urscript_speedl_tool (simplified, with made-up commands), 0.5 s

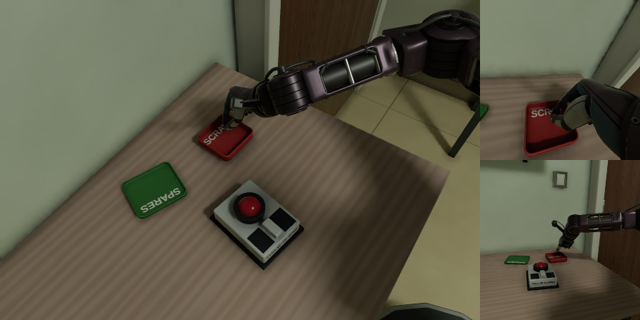R -54 613 527, -45 89 -12, -27 0 96, 2, tips 13 28 104, 13 49 105, 5 38 53, -8 35 47, -18 35 43. Base. Camera 664, -4 82 57, 100 4 0

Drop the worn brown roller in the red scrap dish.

speedl(in_tool([-0.011, 0.001, 0.054, 0.00, 0.00, 0.00]), a=5)
rq_move(253)
set_thumb([-0.001, -0.025, 0.009])
set_index([-0.003, 0.025, 0.009])
set_middle([0.000, 0.000, 0.000])
set_ring([0.000, 0.000, 0.000])
set_little([0.000, 0.000, 0.000])
set_base([0.000, 0.000, 0.000])
